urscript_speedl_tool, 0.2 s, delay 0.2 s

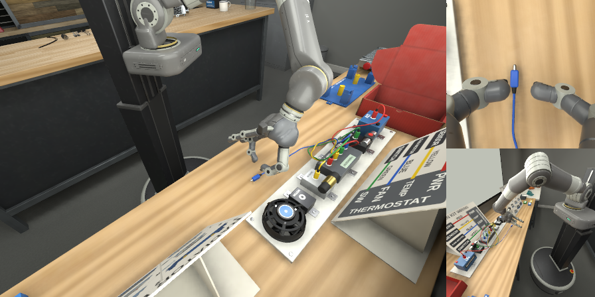R 85 478 450, -45 87 -19, -54 -9 84, 23, tips 0 -24 158, 30 125 157, 0 22 160, -30 123 158. Base. Camera 1356, -4 67 74, 100 5 0

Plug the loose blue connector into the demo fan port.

speedl(in_tool([-0.001, -0.003, 0.003, -0.01, 0.01, -0.01]), a=5)
rq_move(217)
set_thumb([0.000, 0.000, 0.000])
set_index([0.000, 0.000, 0.000])
set_middle([0.000, 0.000, 0.000])
set_ring([0.000, 0.000, 0.000])
set_base([0.000, 0.000, 0.00])
